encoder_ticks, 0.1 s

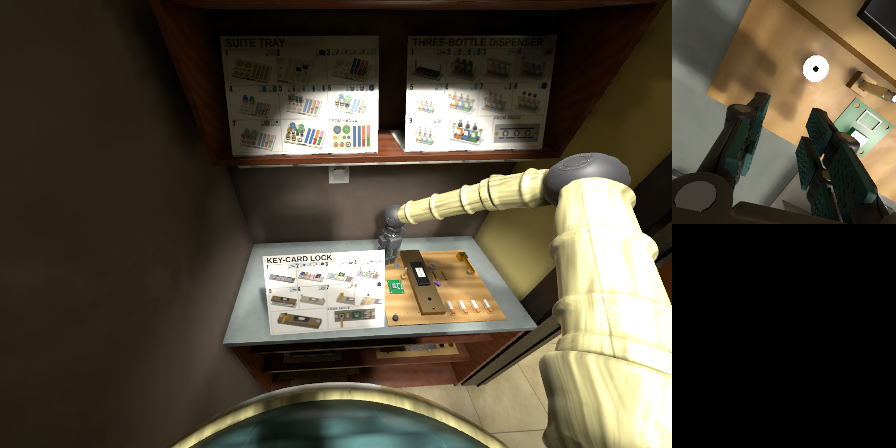R joints 105 36 41 92 -76 -50 -60, 782 -260 85, 0 1 -100, -96 -29 0, 38. Torso joints 837. Base. Camera 135 -5 844, 76 -3 -65, -5 -100 0
3237,2456,2515,3099,1178,1481,1362,38,837,0,0,2048

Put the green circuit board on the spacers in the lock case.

3265,2482,2484,3177,1130,1499,1515,38,837,0,0,2048
